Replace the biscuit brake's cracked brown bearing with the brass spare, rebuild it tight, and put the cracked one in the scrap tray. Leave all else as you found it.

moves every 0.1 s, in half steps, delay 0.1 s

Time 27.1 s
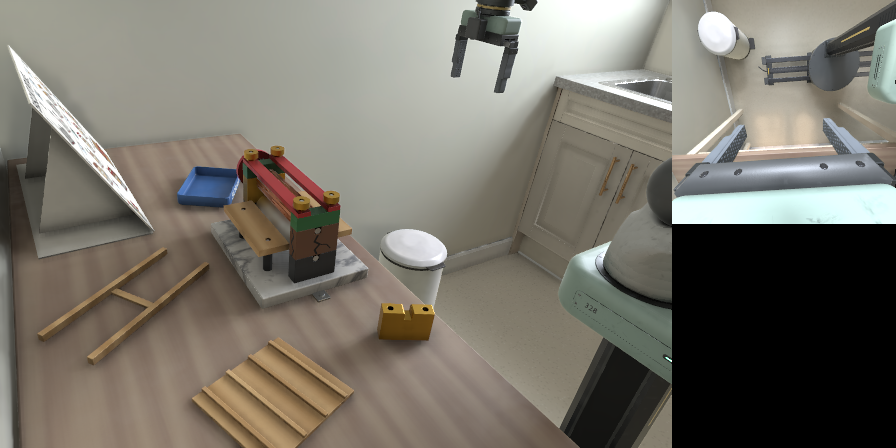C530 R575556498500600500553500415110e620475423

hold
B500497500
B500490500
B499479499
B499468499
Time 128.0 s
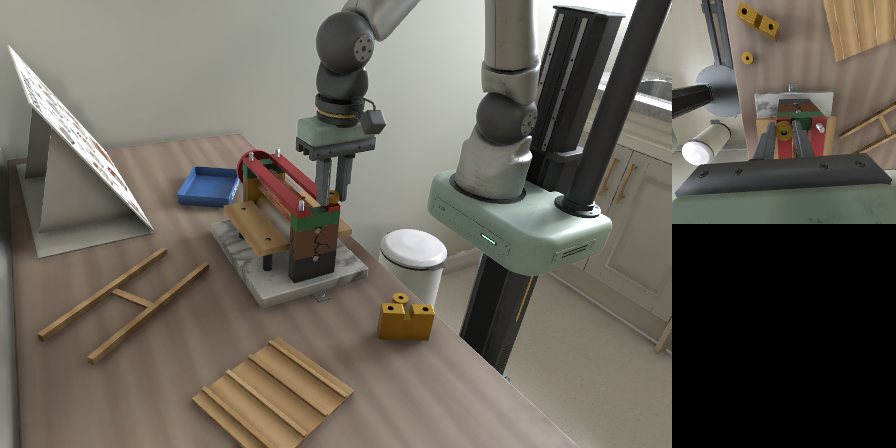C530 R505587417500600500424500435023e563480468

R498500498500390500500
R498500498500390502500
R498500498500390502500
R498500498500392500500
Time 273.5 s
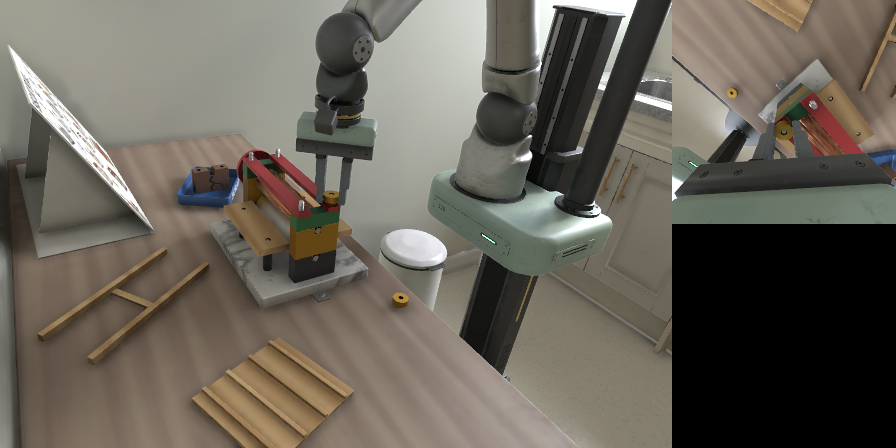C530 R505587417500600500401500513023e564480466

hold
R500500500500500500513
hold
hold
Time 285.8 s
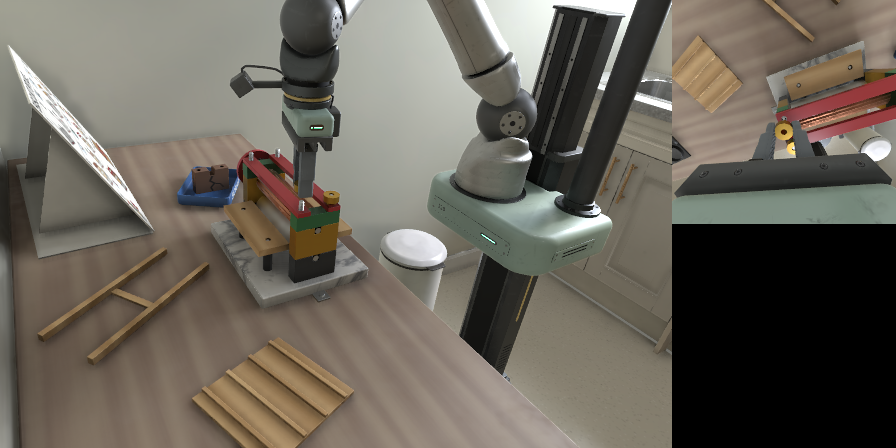C530 R494581411500600500471500596023e534492486

hold
R500502500
hold
hold
R500510500
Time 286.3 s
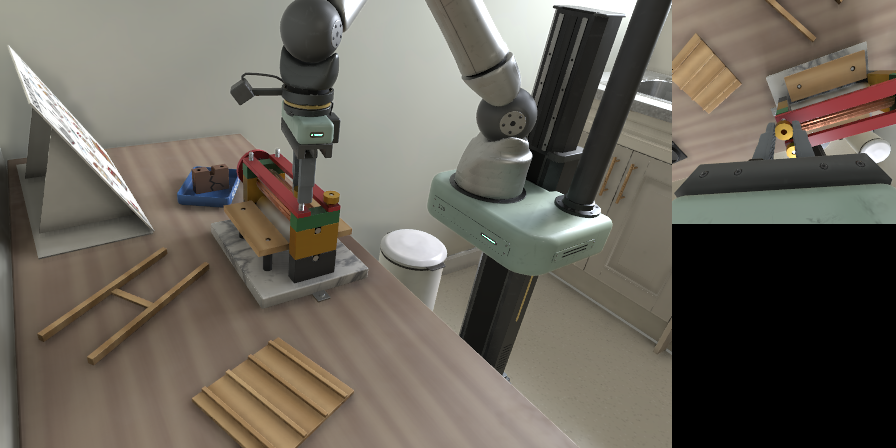C530 R494582411500600500470500595023e533493486

R500518500
R500520500
R500514500500508500500
R500508500500546500500
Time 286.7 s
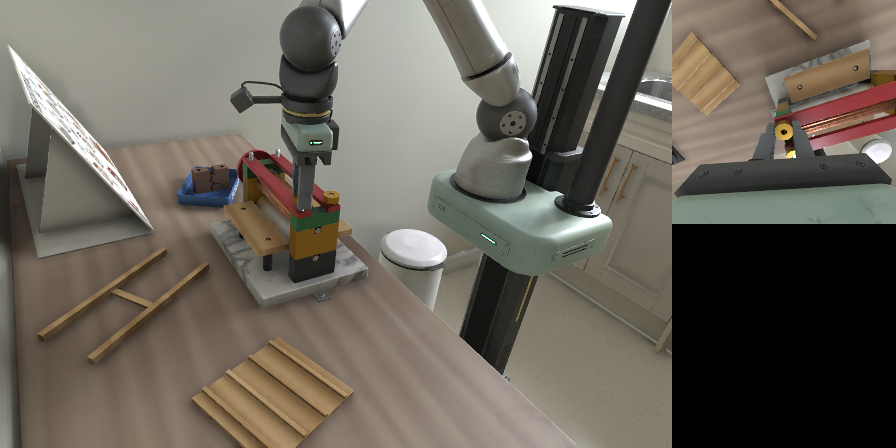C530 R494585411500600500470500595023e532494486

R500504500500588500500
R500504500500606500500
R500504500500610500500
R500504500500610500500
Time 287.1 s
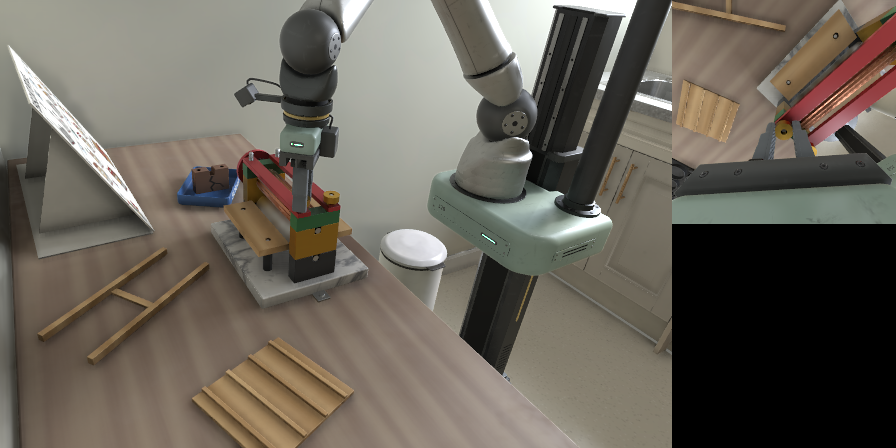C530 R494586411500600500524500597023e536491482

R500504500500610500500e520490479
R498504500500612500500
R498504500500612500500
R498504500500610500500
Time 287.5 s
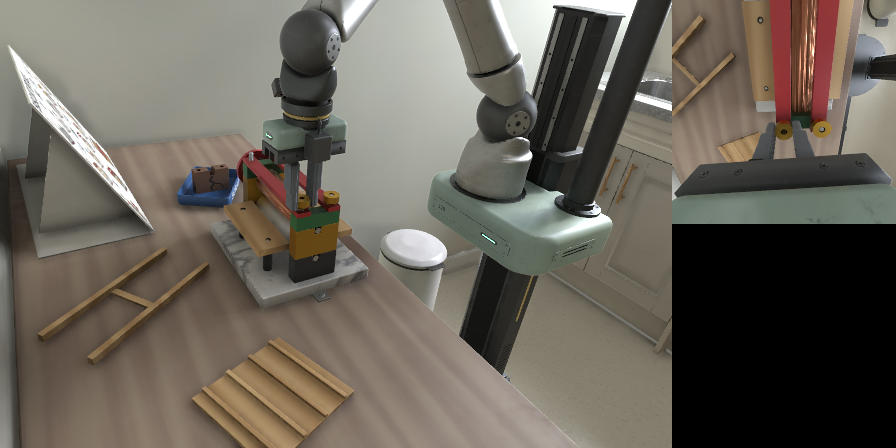C530 R494586411500600500588500547023e541488477

R500504500500610500500
R500504500500612500500
R500504500500612500500
R500504502500610500500
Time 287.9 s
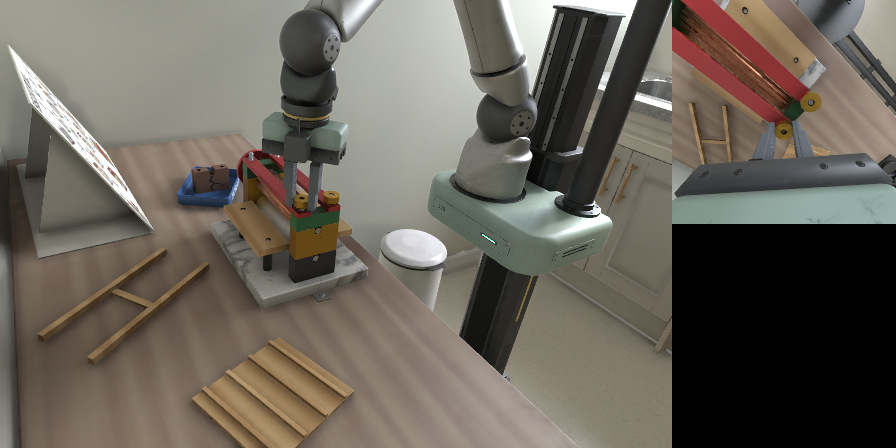C530 R494586411500600500594500466023e546487472

R500504502500610500500
R500504502500610500500
R500504502500612500500
R500504502500612500500e511500489
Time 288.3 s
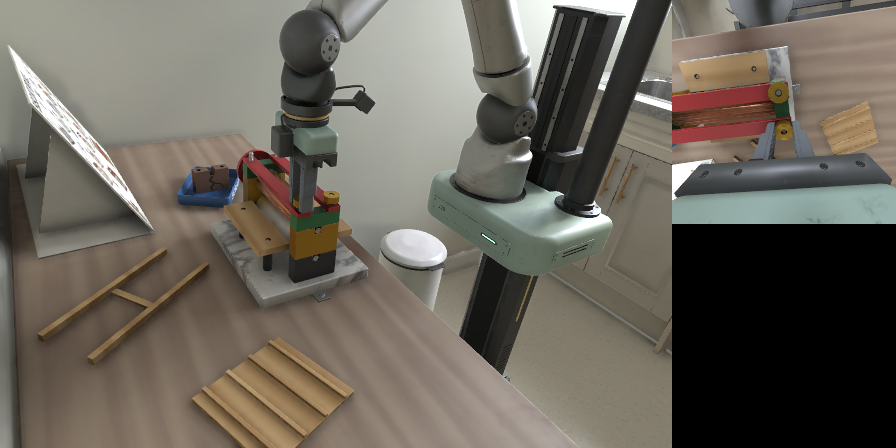C530 R493586411500600500539500408023e550486468

R500504502500610500500
R500504502500610500500
R500504500500612500500
R500504500500612500500
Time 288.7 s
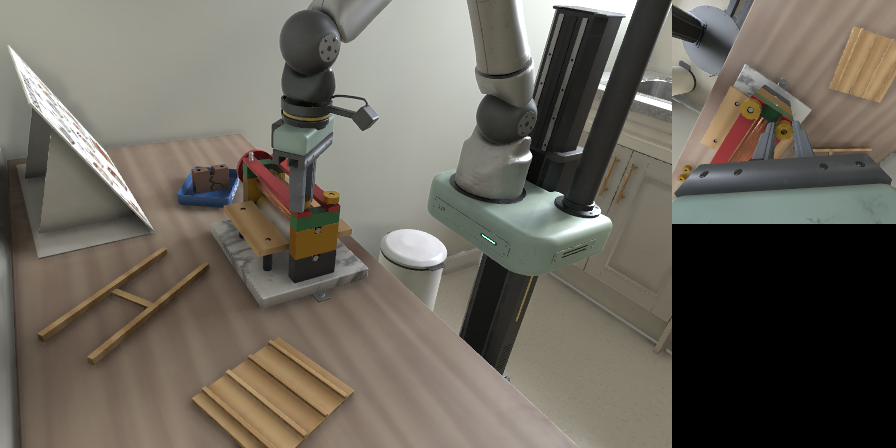C530 R493586411500600500458500409023e552485465

R500504500500610500500
R500504500500610500500
R500504500500604500500
R500504500500574500500
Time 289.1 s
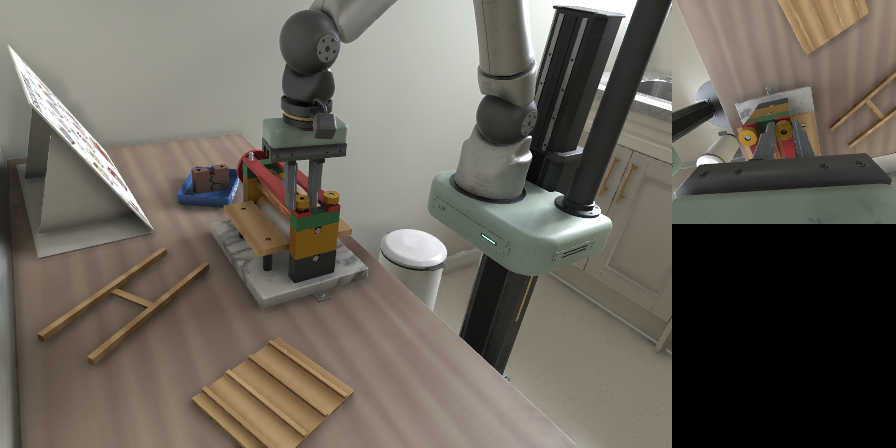C530 R494586411500600500404500471023e556485461

R500504500500540500500
R500504500500518500500
hold
hold
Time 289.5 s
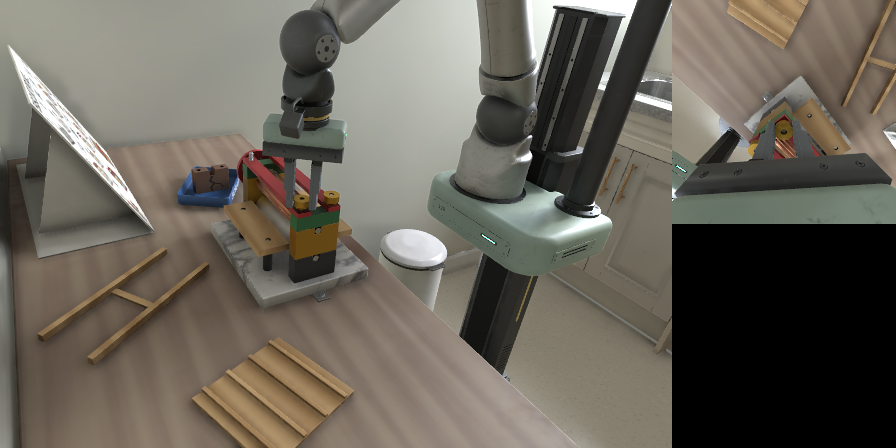C530 R494586411500600500400500507023e557485459

R500504500500500500513
hold
hold
hold
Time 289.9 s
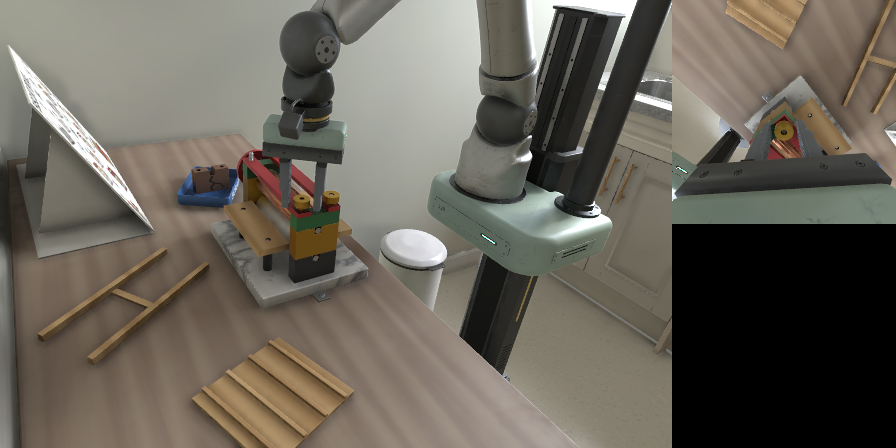C530 R494587411500600500400500508036e557485459

R500498500500492500500
R500500500500454500500
R500500500500412500500
R500500500500394500500
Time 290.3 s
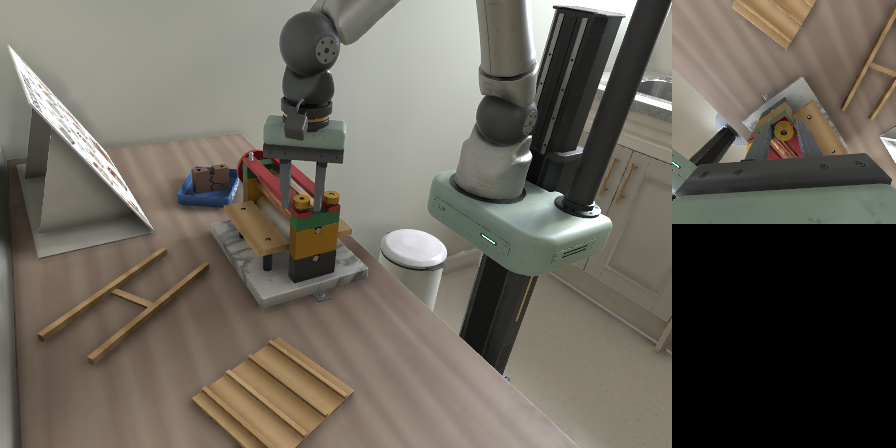C530 R494587411500600500400500492036e556485460

R500498500500392500500
R500500500500392500500e482500520
R500500500500390500500
R500500500500390500500
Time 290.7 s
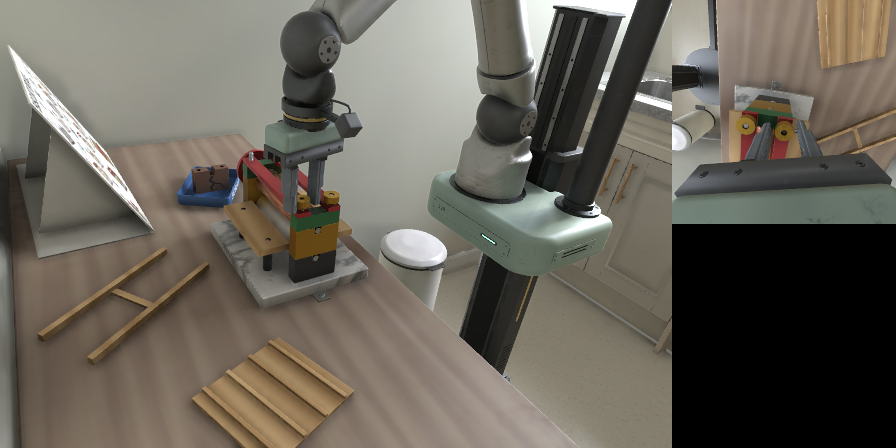C530 R494587411500600500437500422036e553485464

R500500500500392500500
R500500500500392500500
R500500500500390500500
R500500500502390500500
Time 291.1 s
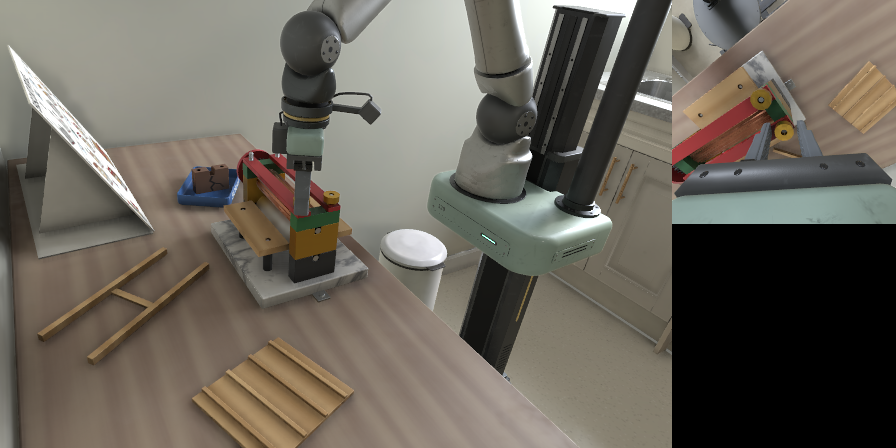C530 R494587411500600500516500401036e551485467

R500500500502392500500
R500500500500392500500
R500500500500390500500e479506523
R500500500500390500500
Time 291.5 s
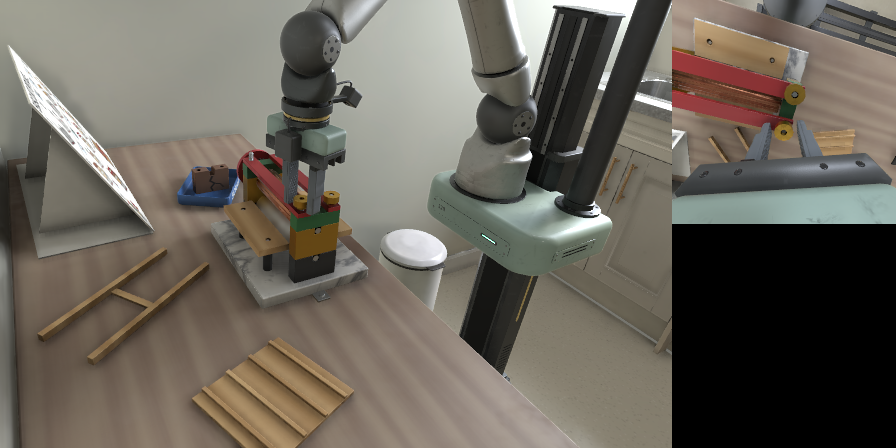C530 R494586411500600500584500445036e547486471

R500500500500392500500
R500500500500392500500
R500500500500392500500
R500500500500392500500
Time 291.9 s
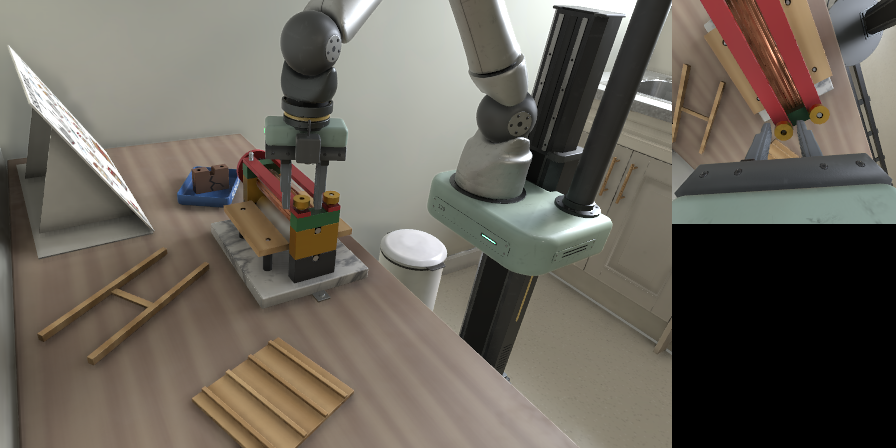C530 R494586411500600500597500526036e543488476

R500500500500390500500
R498500500500390500500
R500500500500390500500e469518526
R500500500500392500500
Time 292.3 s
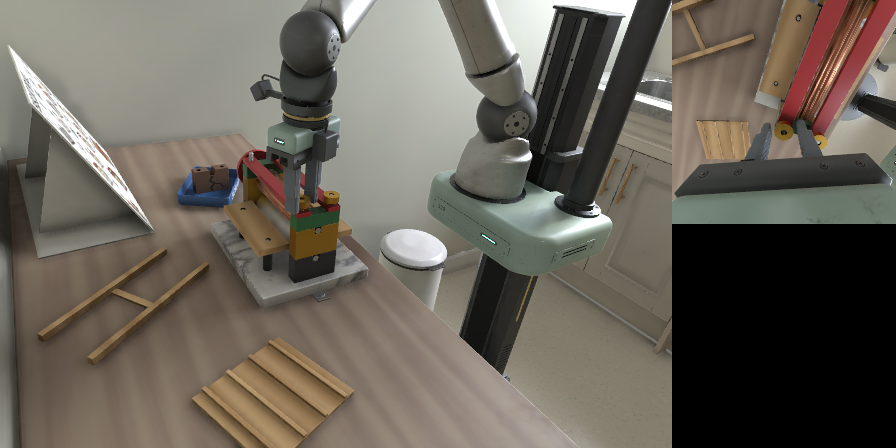C530 R494586411500600500546500589036e538490480

R500500500500392500500
R500500500500392500500
R500500500500398500500
R500500500500428500500
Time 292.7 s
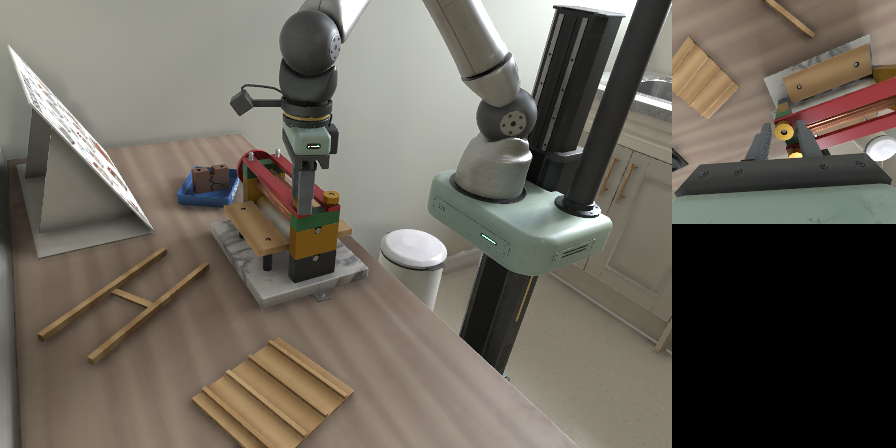C530 R494586411500600500465500594036e531494486

R500500500500460500500
R500500500500484500500
hold
hold
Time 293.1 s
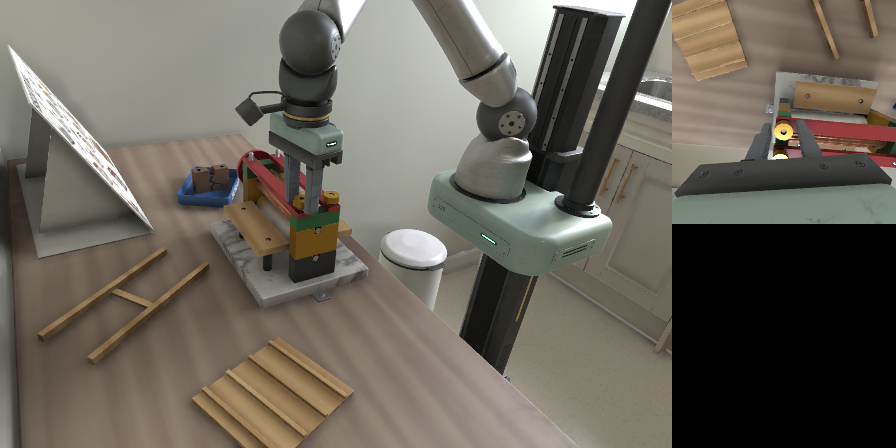C530 R494586411500600500433500575036e529497488

R500500500500500500464
hold
hold
hold
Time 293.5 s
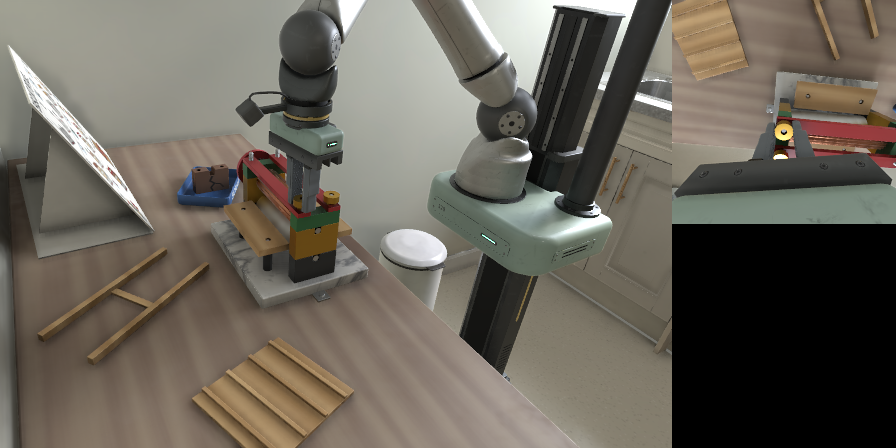C530 R494586411500600500433500574023e529497488

R500500500500508500500
R500500500500548500500
R500500500500588500500
R500500500500606500500
